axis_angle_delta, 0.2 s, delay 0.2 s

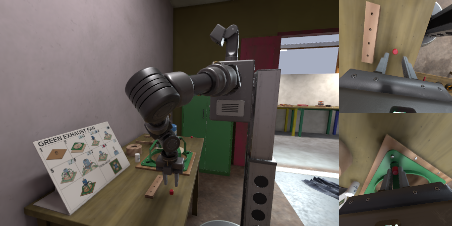R 512 -92 54, -17 14 -97, -64 -76 0, 17. L 267 334 62, 2 -22 -98, -100 -8 0, 36. Base. Camera 51 950 459, 34 -93 -14, -94 -34 0

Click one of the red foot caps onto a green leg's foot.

right position: 0.0 0.0 -1.1; gripper: 0.0
left position: 0.0 0.0 0.0
base: 0.0 0.0 0.0
